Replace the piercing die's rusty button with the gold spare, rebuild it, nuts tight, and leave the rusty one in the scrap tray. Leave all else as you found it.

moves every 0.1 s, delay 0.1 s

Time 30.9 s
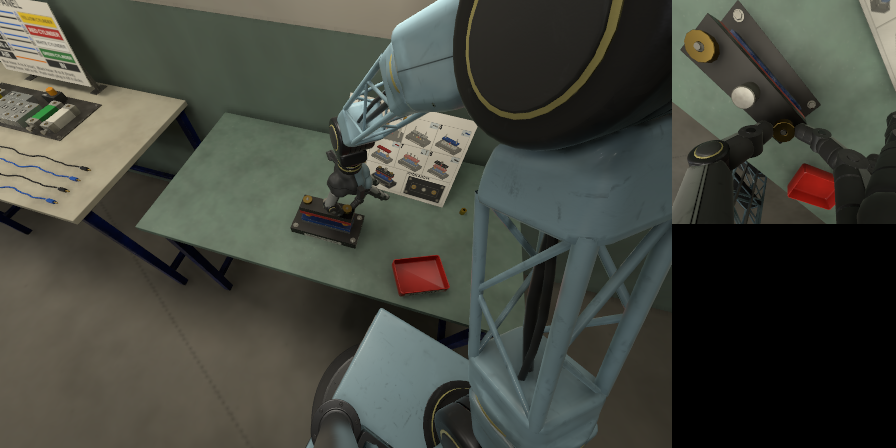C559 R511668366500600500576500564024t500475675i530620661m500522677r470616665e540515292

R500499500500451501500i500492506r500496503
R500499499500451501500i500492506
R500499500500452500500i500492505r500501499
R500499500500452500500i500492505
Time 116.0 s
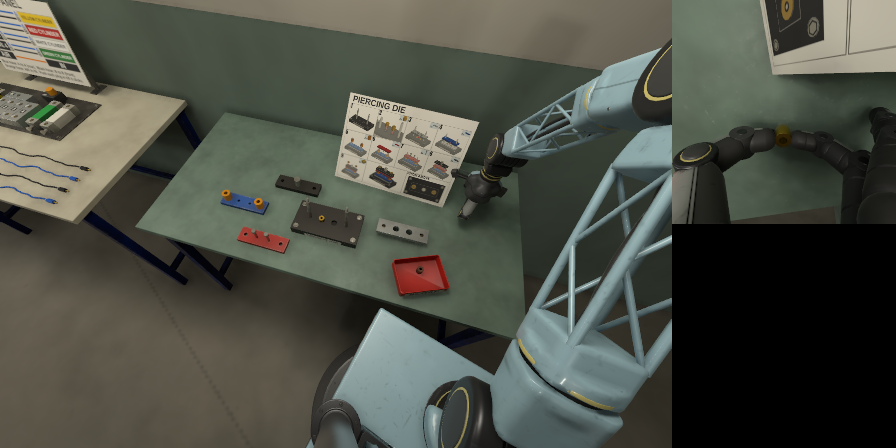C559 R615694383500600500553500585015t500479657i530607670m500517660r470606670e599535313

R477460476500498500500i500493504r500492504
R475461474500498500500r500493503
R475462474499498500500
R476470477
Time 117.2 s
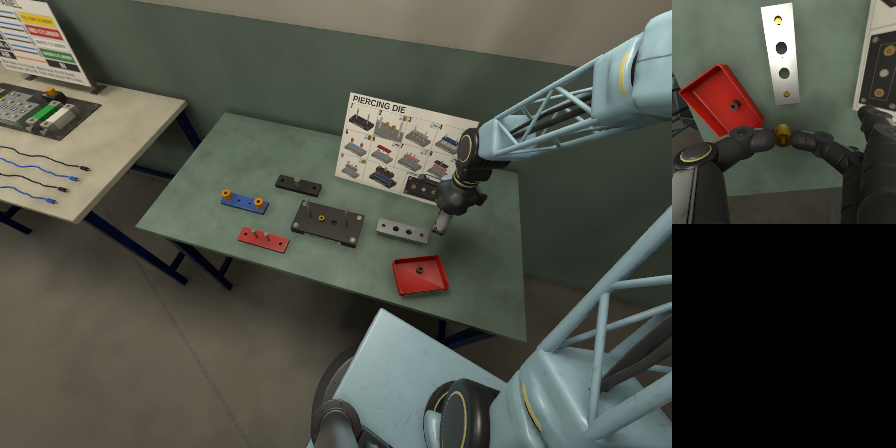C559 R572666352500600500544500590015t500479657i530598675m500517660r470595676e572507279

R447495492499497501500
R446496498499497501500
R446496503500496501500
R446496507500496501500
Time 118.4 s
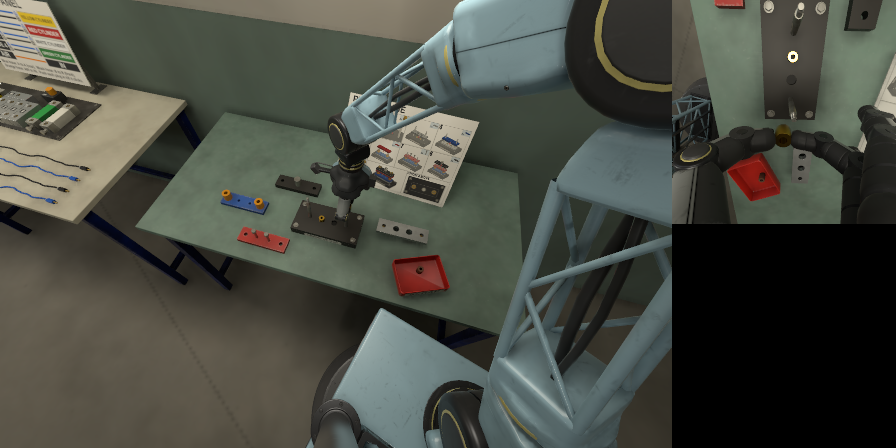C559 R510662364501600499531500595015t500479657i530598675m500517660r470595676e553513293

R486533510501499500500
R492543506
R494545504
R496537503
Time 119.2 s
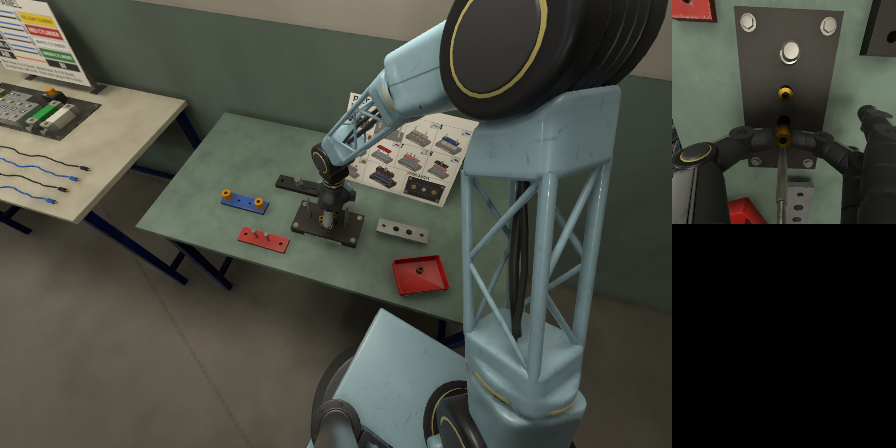C559 R501687369500600500530500595015t500479657i530598675m500517660r470595676e543527312

hold
R501501500
R500504500
R500508500
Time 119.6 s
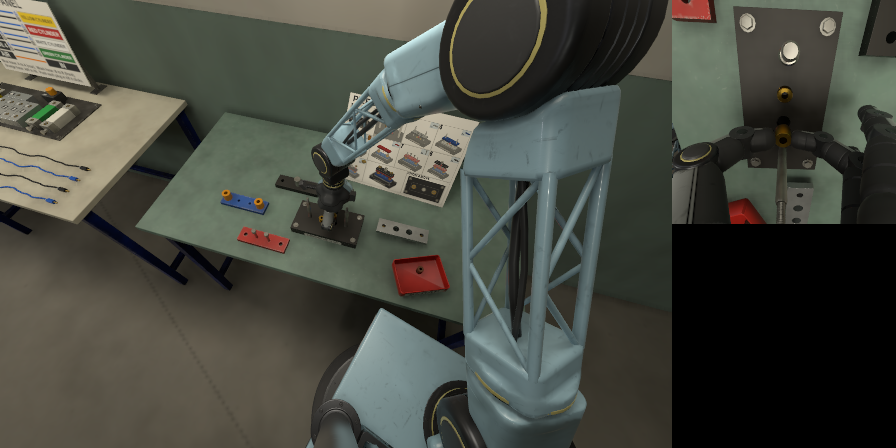C559 R501687370500600500530500595015t500479657i530598675m500517660r470595676e543527312

R500511500499500500500
R500510500
R501508500
R500505500
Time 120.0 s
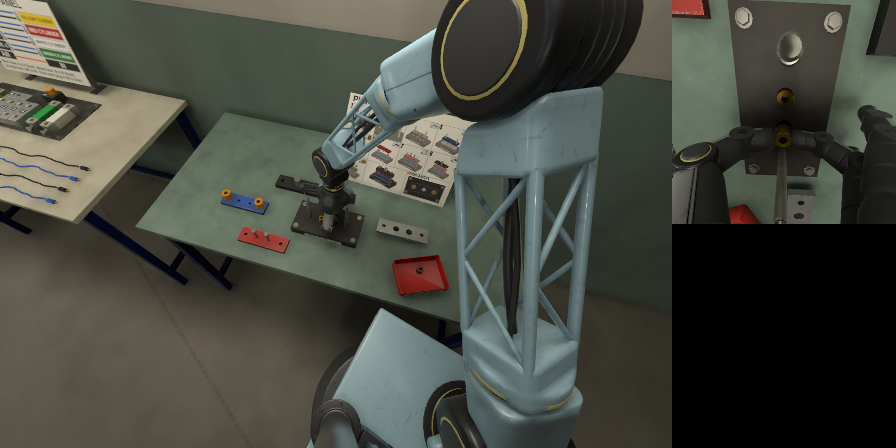C559 R501691370500600499530501595015t500479657i530598675m500517660r470595676e542530315

R500504500
R500505500
R500505499
R500505499
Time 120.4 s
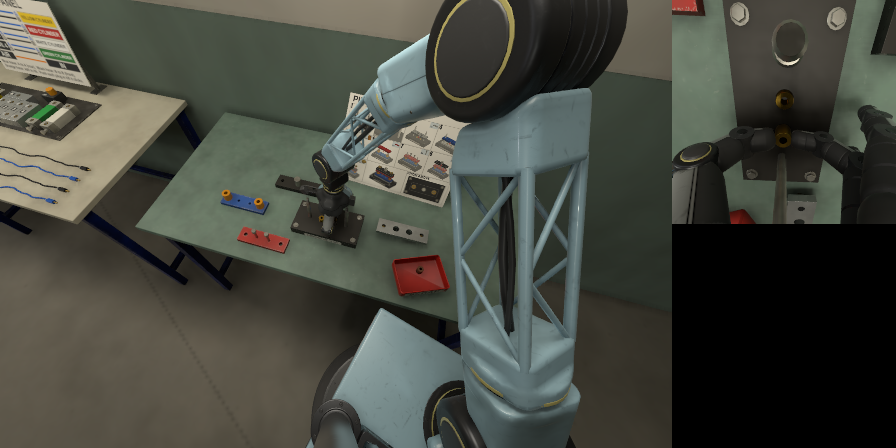C559 R501693370500600499530501596015t500479657i530598675m500517660r470595676e542531316

R500504500
R500505500
hold
hold
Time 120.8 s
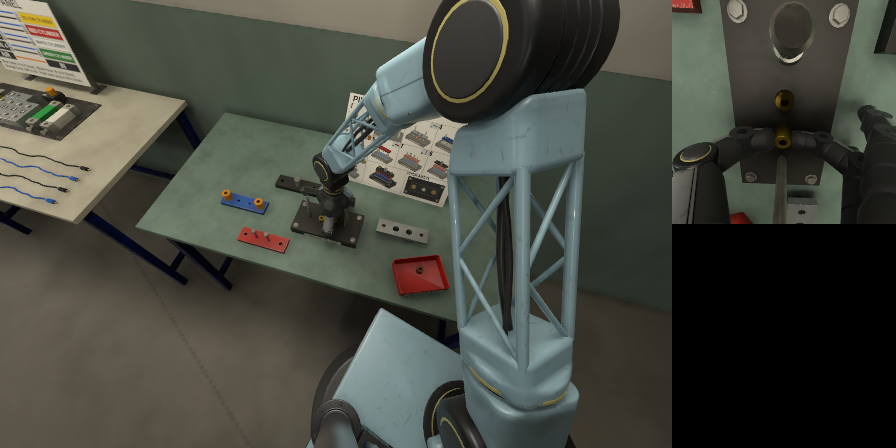C559 R501695370500600499530501595014t500479657i530598675m500516659r470595676e541532317

hold
R499502500t500504498i500499500m500494498
R499503500501500500500t500501499m500498499
Rt500499500i500501500m500500501
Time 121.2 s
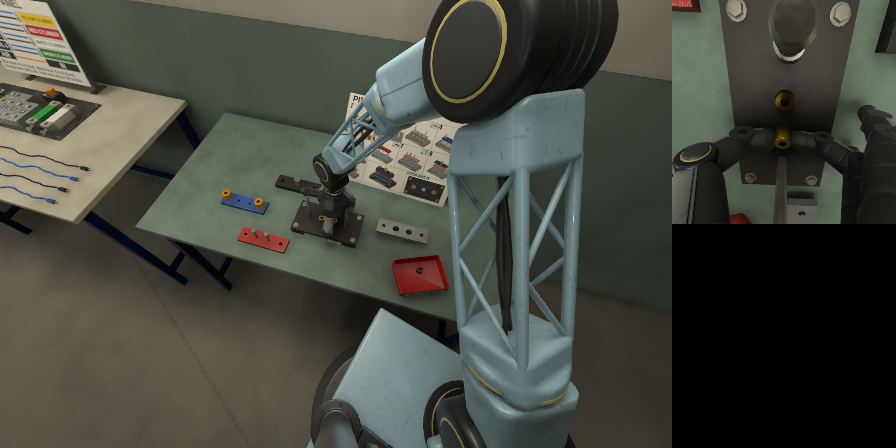C559 R501695370500600499530501595014t500479657i530598675m500516659r470595676e541532317

R499501499i500501500m500501500
R500498500t500499500
R500496500t500499500m500501499
R500489500t500497500i500501499m500503499r500502499
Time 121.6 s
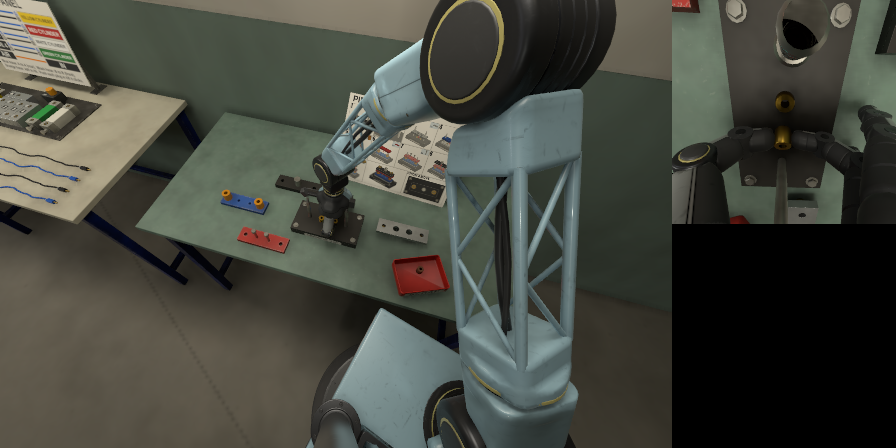C559 R501695370500600500530500596017t500477657i530599675m500518659r470595676e541532316

R501480499t500498500i500503498m500502499r500504498
R502467499t500495500i500507496m500505500r500508496
R504457500t500493500i500516490m500508501r500514492
R507451499t500490501i500516490m500511502r500520488
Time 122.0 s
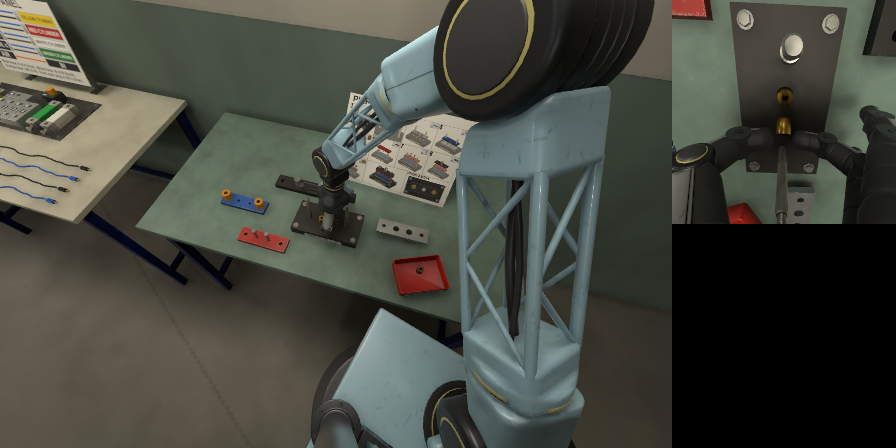C559 R501684370500600501530500595024t500474657i530603673m500522659r470600673e544525308

R510452499t500489503i500515489m500512502r500518489
R514460498t500488508i500511491m500512507r500510493
R519470498t500493506r500507494
R530483496i500505496r500505496
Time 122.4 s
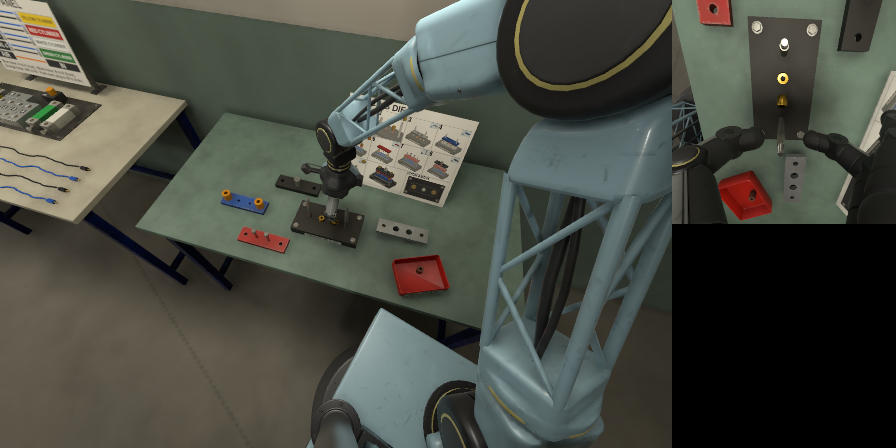C559 R505667369500600501530499595047t500464660i530619661m500534662r470619661e549517299

R540495496t500499501
R545509495i500501499
R546518495e521501503
R546523494
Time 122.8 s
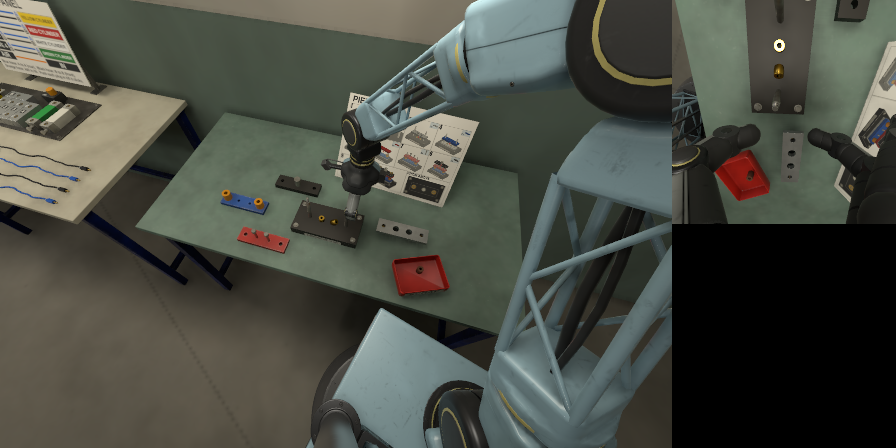C559 R520665367500600501530500595056t500459665i530624657m500539666r470625657e556514294

R545524494t500499500
R544524494
R544525494
R543524495
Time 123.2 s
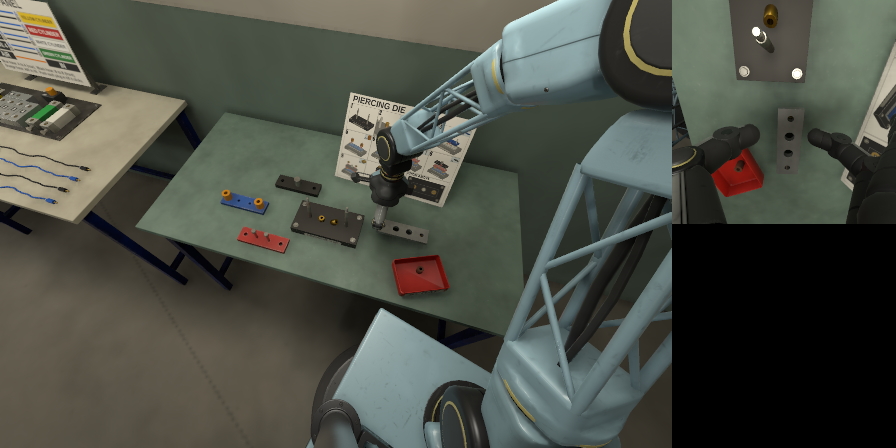C559 R540675365500600500530500596057t500459665i530624657m500539666r470624657e565515297

R539522495
R530516496
R520511497
R510505498
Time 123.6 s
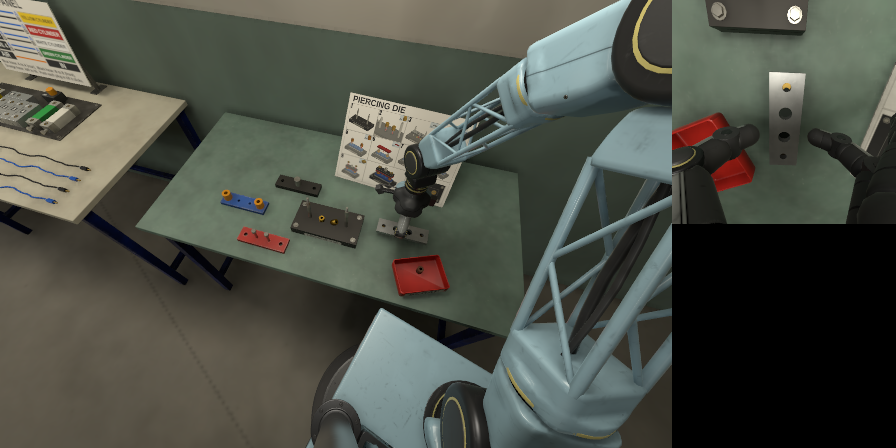C559 R557684363499600500530500596057t500458665i530624657m500539666r470624657e573519302

hold
hold
hold
R500509500
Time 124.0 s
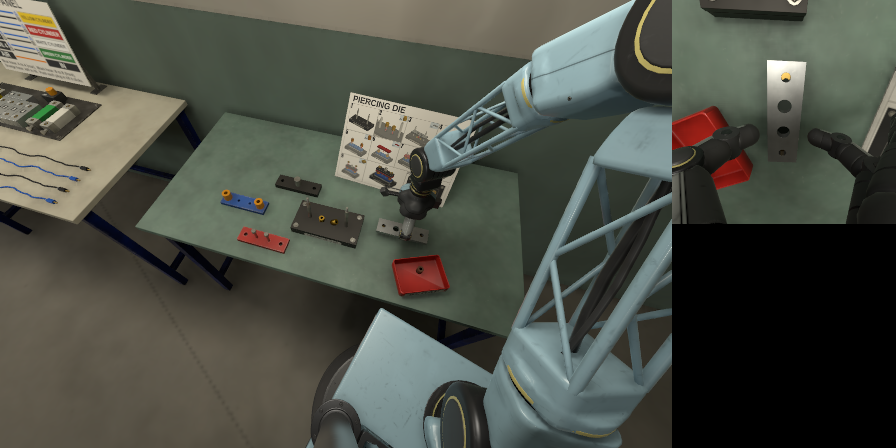C559 R558685362500600500530500596057t500458665i530624657m500539666r470624657e573519302

R500518500
R500524500
R500524500
R501519500
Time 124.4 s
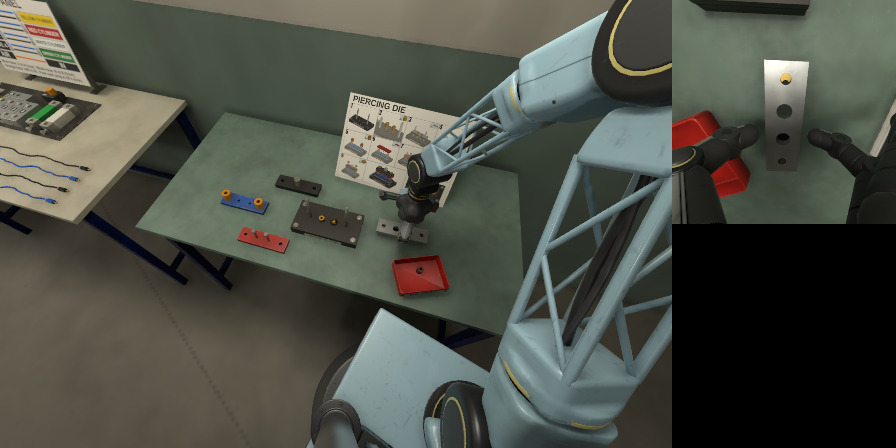C559 R558693362500600500530500595057t500458665i530624657m500539666r470624657e572524309

R500513500t500502497m500498497
R500507499t500506493m500495494
R500504499m500495494
Rm500495497
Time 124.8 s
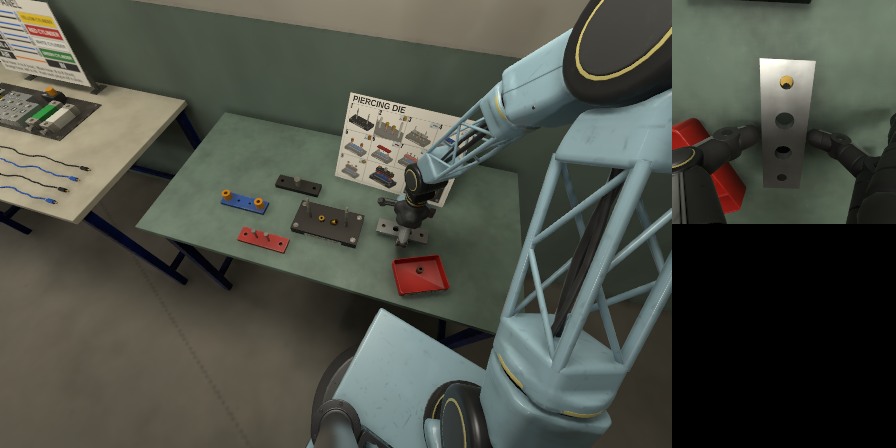C559 R558698362500600500530500596052t500461662i530624657m500536663r470624657e572526312

Rt500503501i500499501m500495499
Rt500509502i500494505m500482495r500497503
Rt500518498i500493506m500471487r500493506
Rt500521495i500492506m500468485r500491508
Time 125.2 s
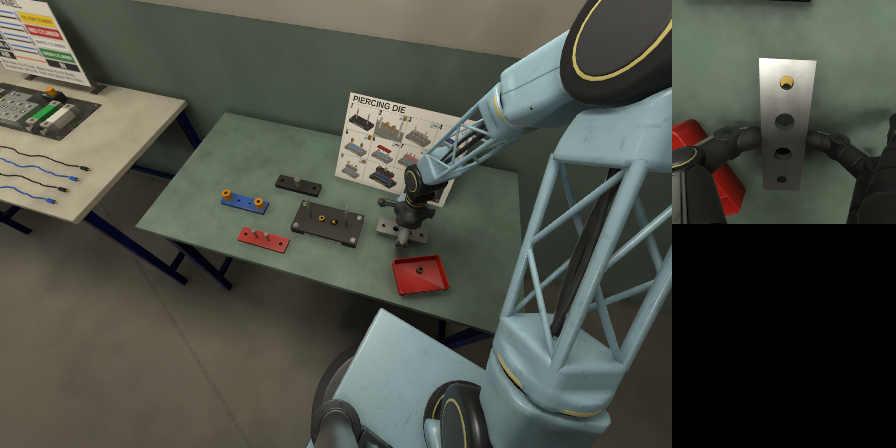C559 R559698362500600500530500596046t500463661i530621660m500533661r470623659e572526312

Rt500521492i500492506m500467482r500492506
Rt500522486i500492506r500491506
R500498501i500492505r500494504
R500495501t500521487i500492505r500498501
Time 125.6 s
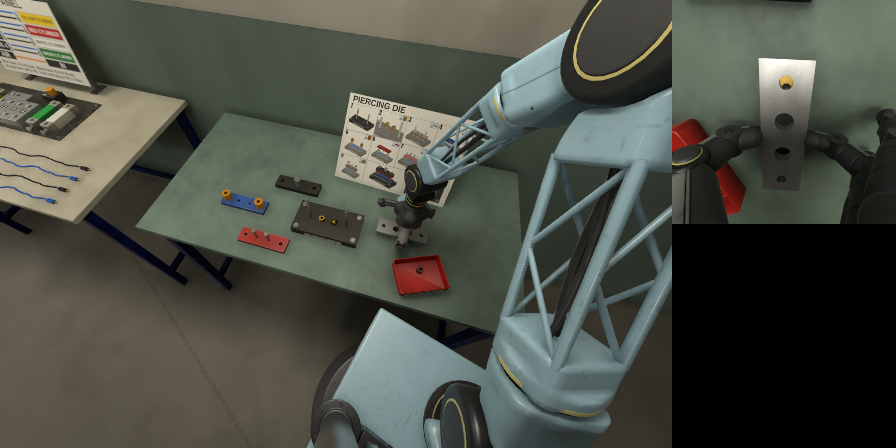C559 R559699362500600500530500596045t500465660i530612667m500533661r470608670e572527312

R500487500i500492505
R498479500t500520489i500492505
R491469501i500492505
R482459502i500493503r500505497
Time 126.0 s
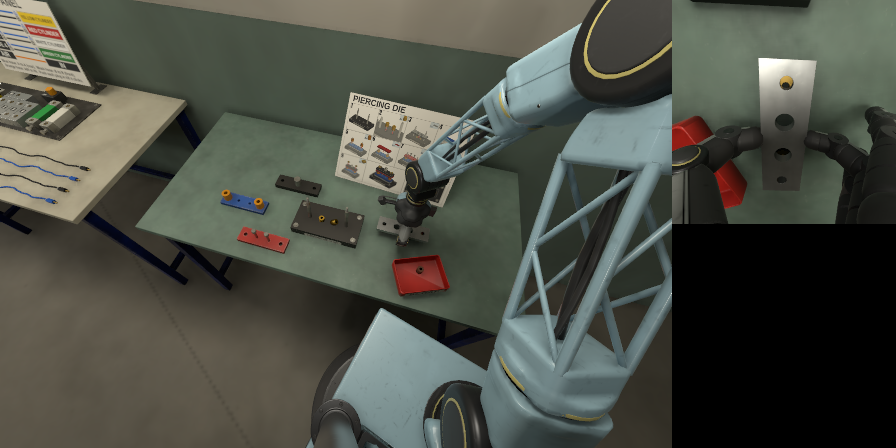C559 R558693363500600500530500595045t500465659i530602673m500533661r470603674e571522307

R474455504
R468456504
R466458505i500498501
R464459505
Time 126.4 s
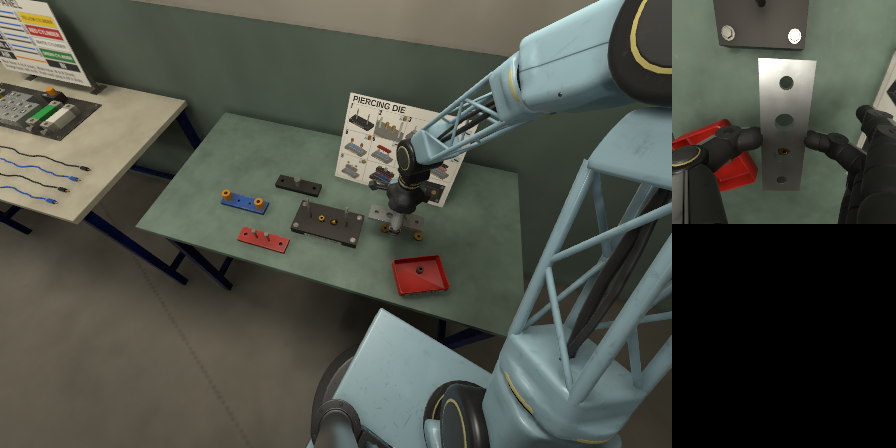C559 R548678364500600500530500595045t500465659i530596675m500533661r470607671e568516298

R460466505
R455476506
R451486507e485503506
R449492507
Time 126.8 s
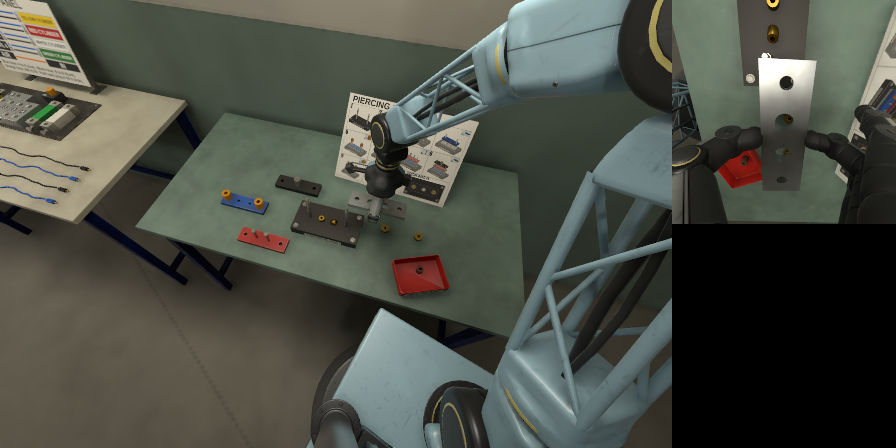C559 R531664366500600500530500595045t500465659i530595676m500533661r470608671e561512291

R449496507
R448499506
R453500506
R460501505
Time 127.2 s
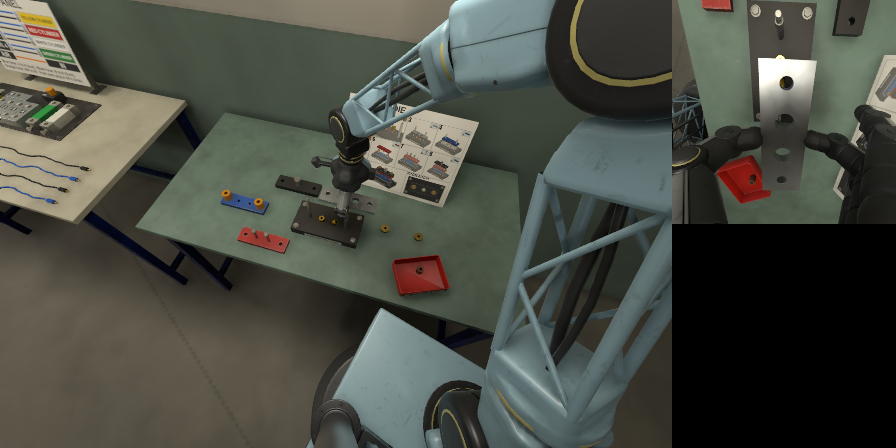C559 R509663369500600500530500595045t500465659i530595676m500533661r470608671e553515297

R472503504
R484504502
R494502501
hold
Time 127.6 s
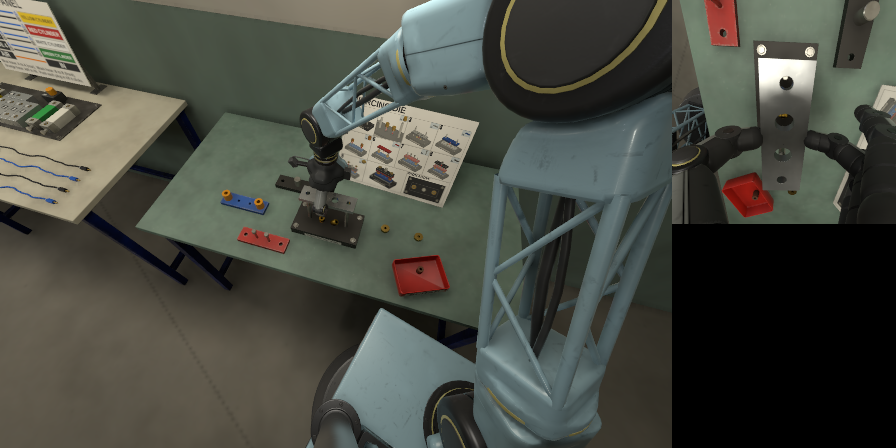C559 R496665371500600500530500595045t500465659i530595676m500533661r470608671e546519301

hold
hold
hold
hold
R500499499
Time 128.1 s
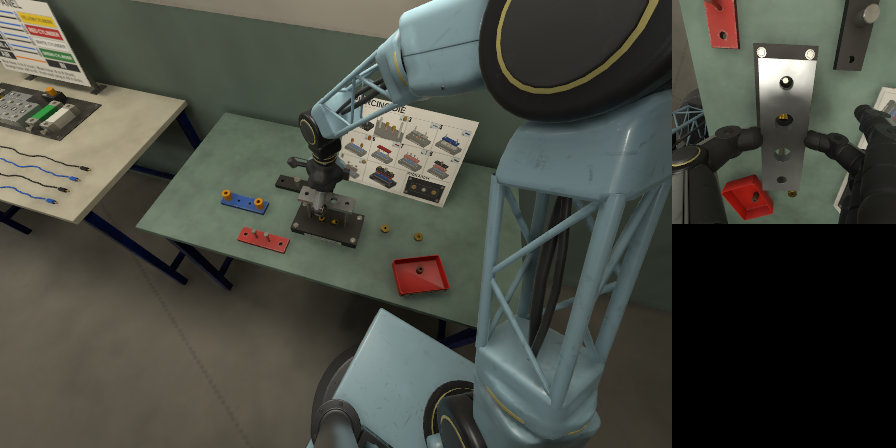C559 R496665371500600500530500595045t500465659i530595676m500533661r470608671e546519301

R500501499501499499500
R500507499
R500512500
R501515500
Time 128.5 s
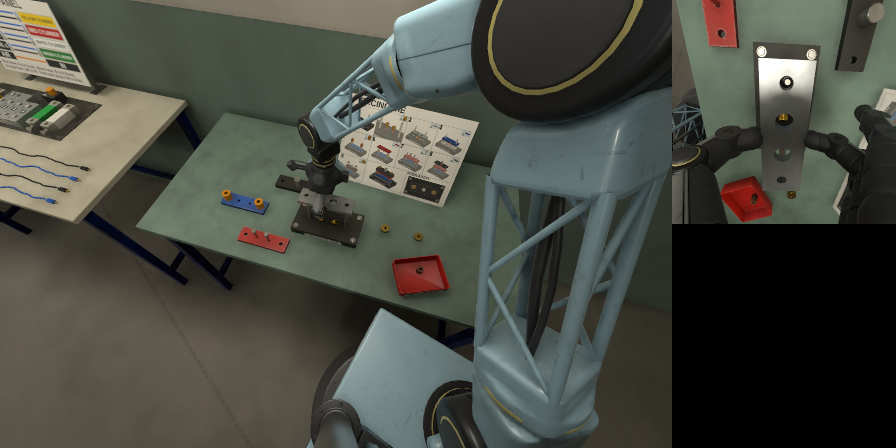C559 R496669371501600501529499596045t500465659i530595676m500533661r470608671e545521303

R501516500
R500519499
R500524500
R500530500
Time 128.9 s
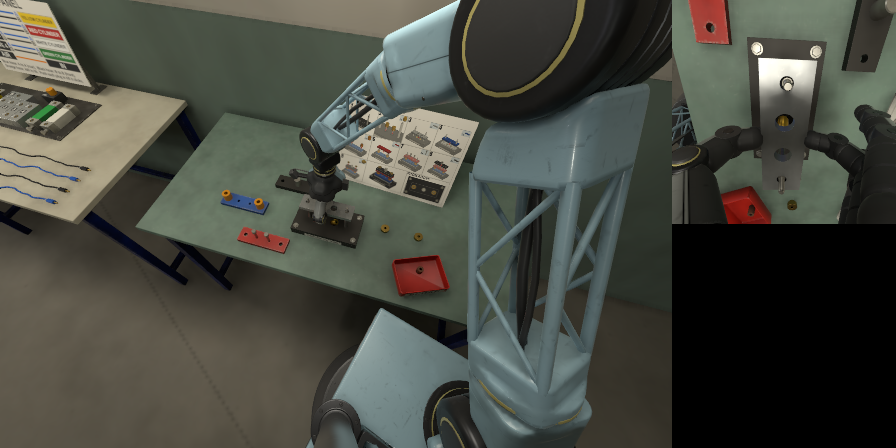C559 R496679371501600501529499596045t500465659i530595676m500533661r470608671e542525308

R501534499
R501529499
R500521499
R500514499
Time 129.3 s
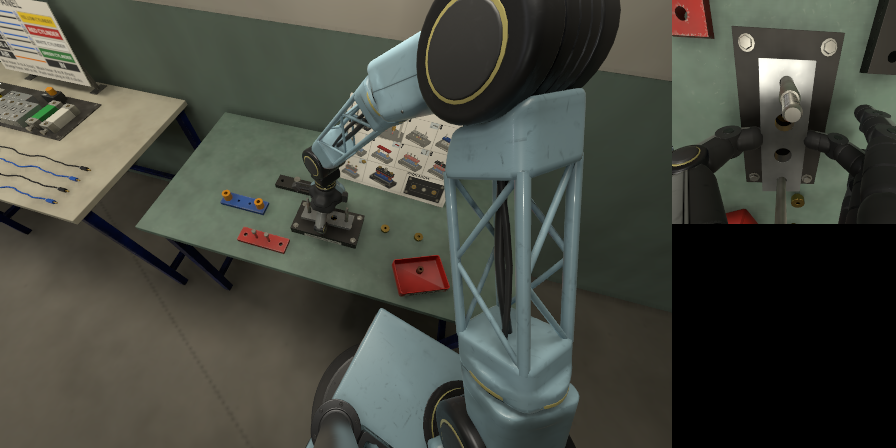C559 R496691371501600501529499596045t500465659i530595676m500533661r470608671e539530314

R500511499
hold
R501503499t500520492
hold
hold
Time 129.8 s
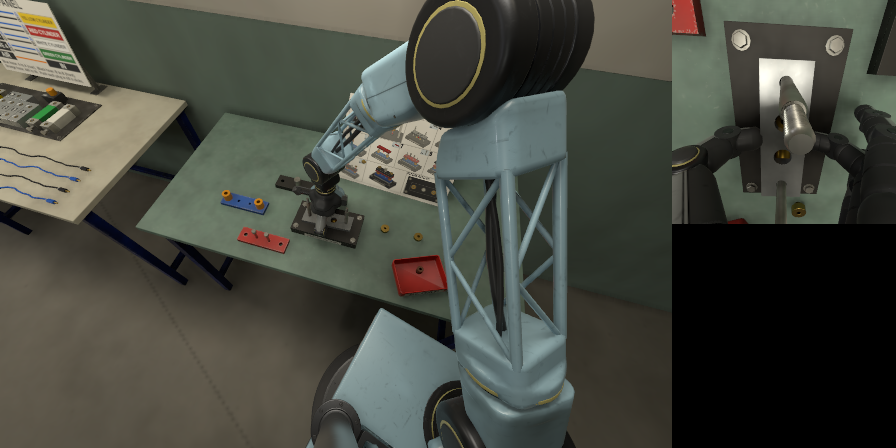C559 R496694371501600501529498596044t500464658i530595676m500532659r470608671e537533316

R500500499
R500498500500500501500
R500497500501500503500
R500495499502500504500
R500493499501500504500
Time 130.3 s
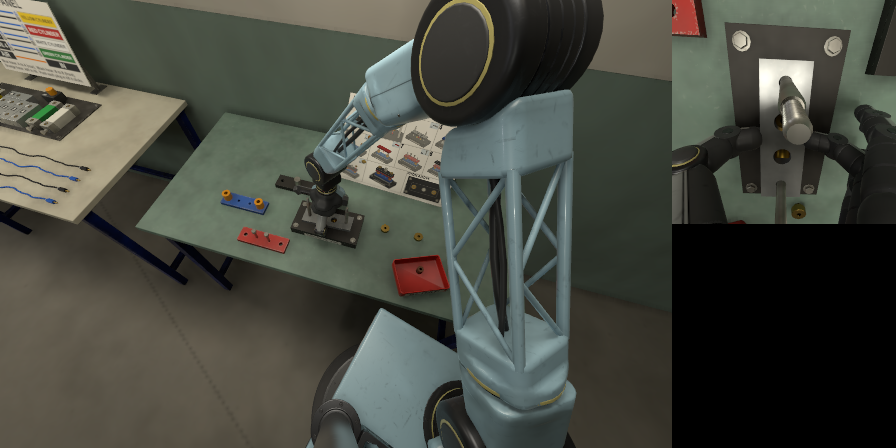C559 R496694371498600503529498596045t500464658i530595676m500532660r470608671e539532316

R500491500501500504500
R501488500501500503500
R500485499
Re508497497
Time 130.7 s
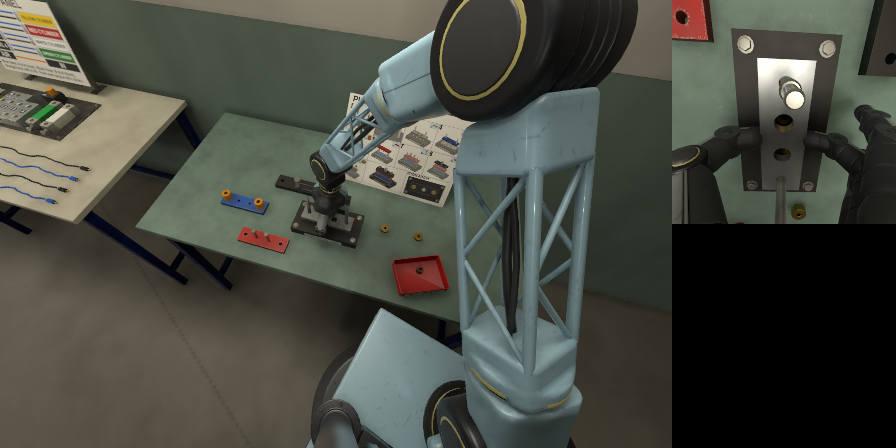C559 R496691371494600504529498596045t500464659i530595676m500532660r470608671e542530315

R500494500
R500497500
hold
R500495500
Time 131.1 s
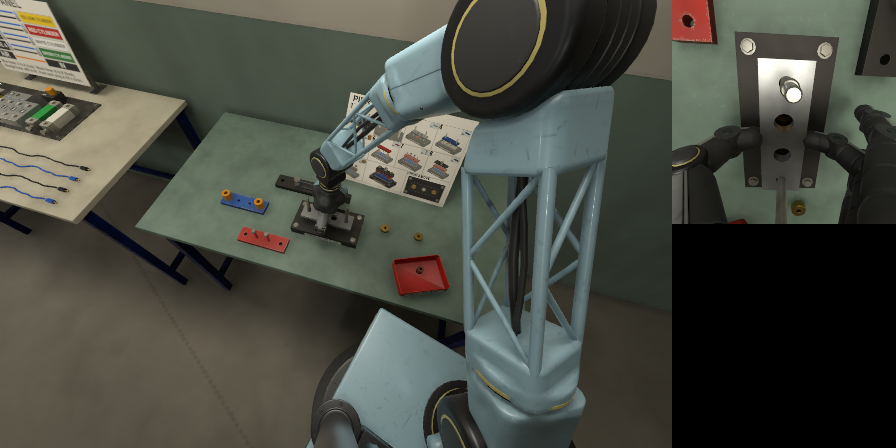C559 R496689371494600504529498596045t500464659i530595676m500532660r470608671e545529314

R500487500
R500475500
R500464500
R500458500
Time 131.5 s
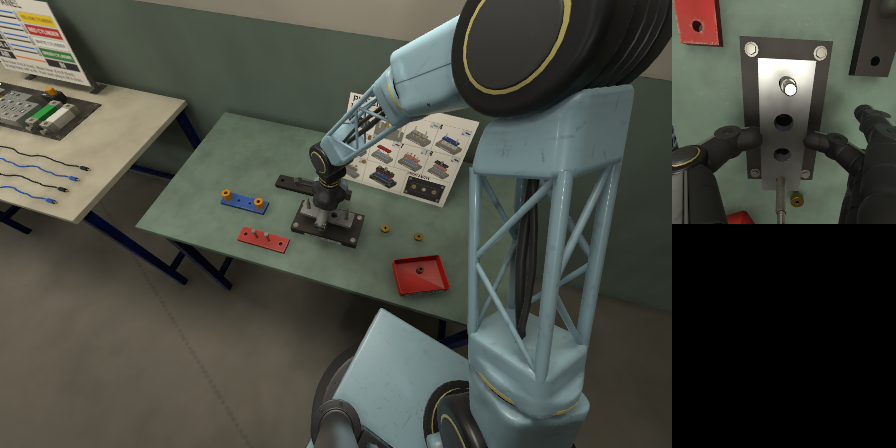C559 R496683371494600504529498596045t500464659i530595676m500532660r470608671e546527312

R500457500
R500457500
R505462499
R515471498
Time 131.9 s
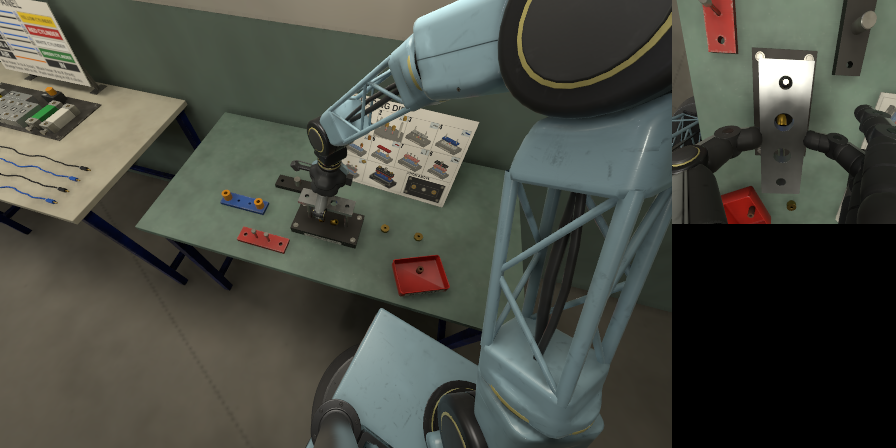C559 R496666371494600504529498596045t500464659i530595676m500532660r470608671e550519302

R529483496
R541494495
R549500493
R553502493
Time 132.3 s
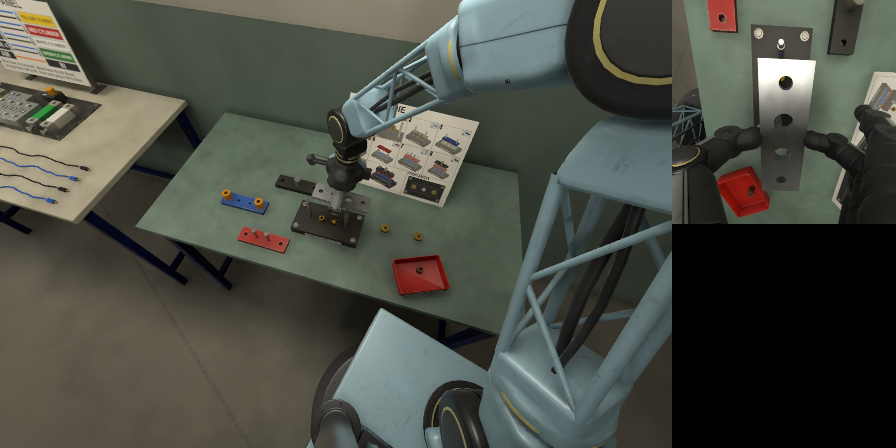C559 R512662369494600504529498596045t500464659i530595676m500532660r470608671e558513294

R554503492
R554506492
R551514493
R547523493
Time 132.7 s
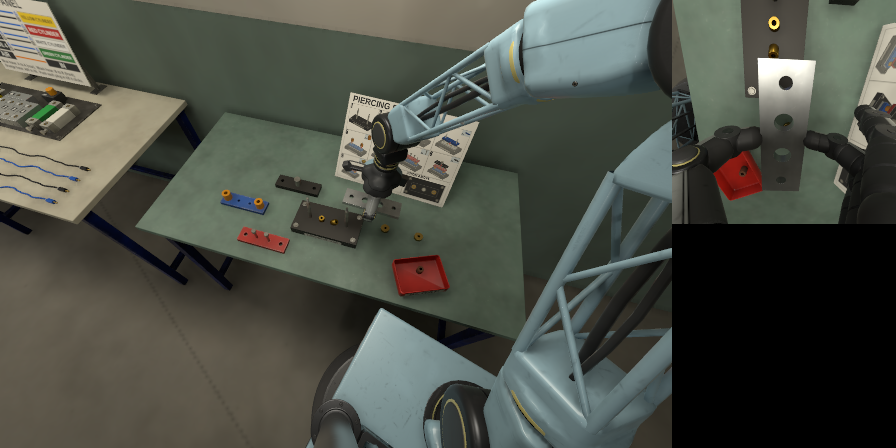C559 R535666366493600504529498596045t500464659i530595676m500532660r470608671e567512291

R541532494
R536537495
R534540495
R532540495
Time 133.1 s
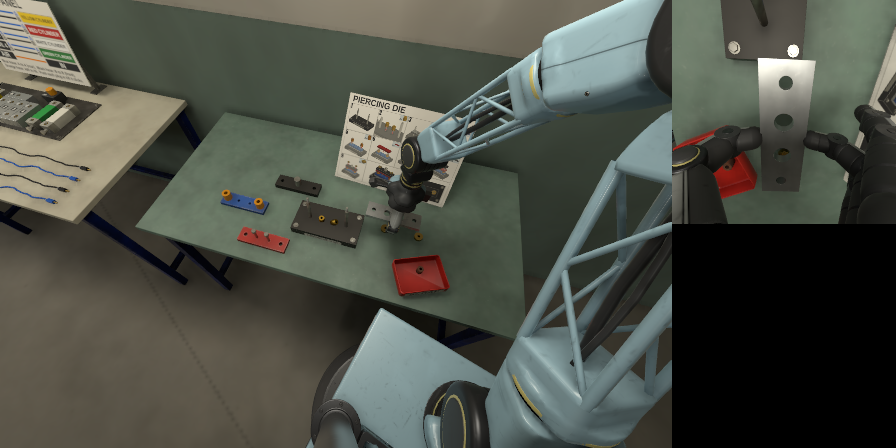C559 R549680364493600503529499596045t500464659i530595676m500532660r470608671e573516297

R524537496
R515533497
R506524498
R502517499t500516493m500475488
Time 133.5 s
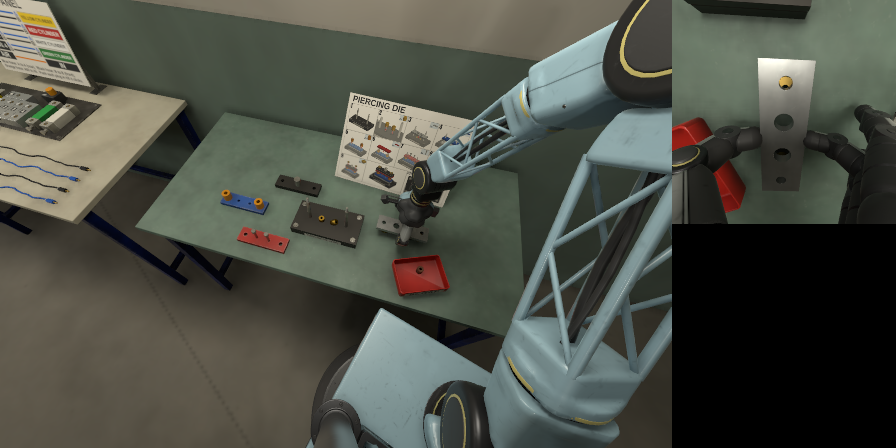C559 R558696362493600503529499596045t500464659i530595676m500532660r470608671e578524308

R500508499t500506498m500490497
R499502500t500500501m500499500
Rt500499502m500500501
R500502500t500499503
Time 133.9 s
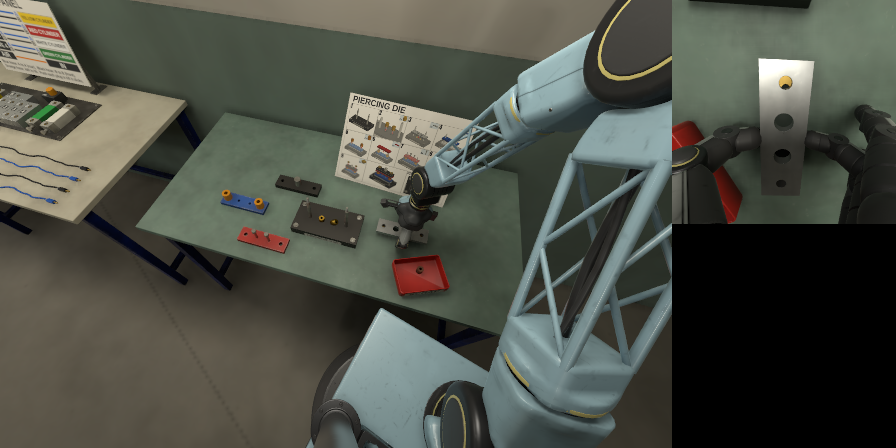C559 R558699363494600504529498596048t500462659i530595676m500534661r470608671e577527312

Rt500499503m500500499
Rt500498506m500502501
Rt500493509i500510495m500509509r500506496
Rt500496508i500517491m500510512r500507495
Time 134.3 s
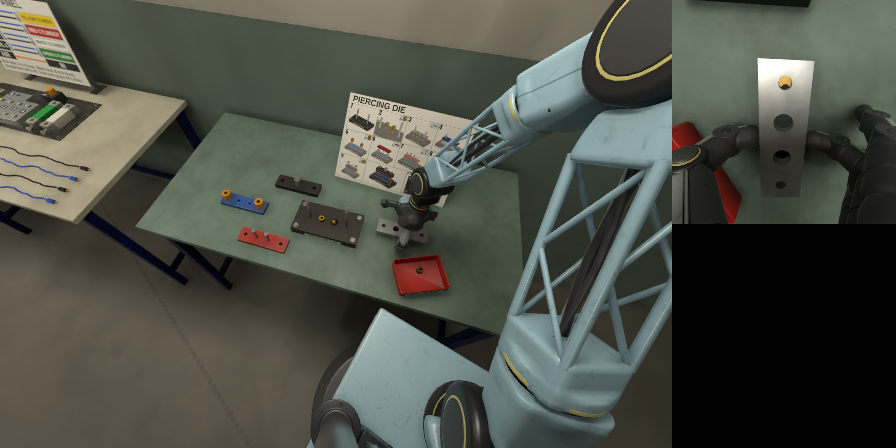C559 R558700363494600504529498596052t500460664i530595676m500535662r470608671e577527312

Ri500517490m500506508
Rt500499501i500516489m500500502r500511492
R500500499t500496500i500514489
R499492499499500497500t500498497i500511492r500509492
